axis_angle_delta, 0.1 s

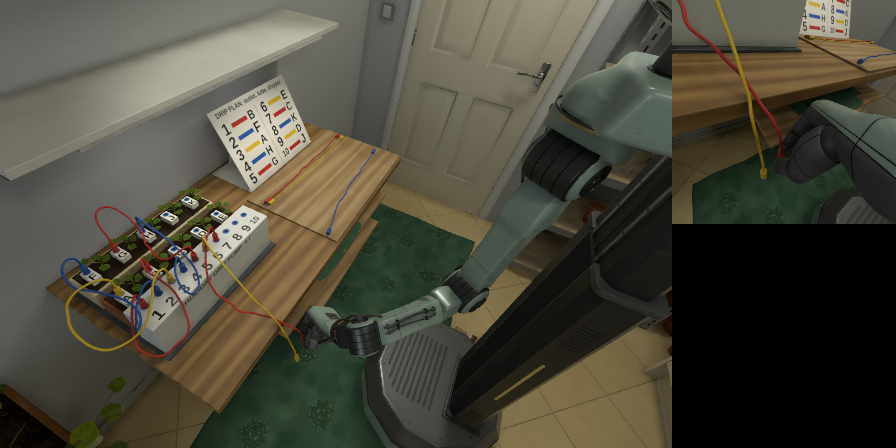R 452 322 717, 26 30 -92, 65 -76 -6, 0, tips 19 41 149, 22 69 150, 8 52 77, -13 50 69. Base. Camera 254 674 1613, 27 -64 -72, -88 -47 9

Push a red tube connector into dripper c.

position: -0.3 0.0 5.2; rotation: 0.08 -0.28 0.96 5.2; gripper: 0.0; thumb: 0.1 1.5 -0.5; index: 0.2 -1.4 -0.5; middle: 0.0 0.1 -0.1; ring: 0.0 0.0 -0.1
base: 0.0 0.0 0.0
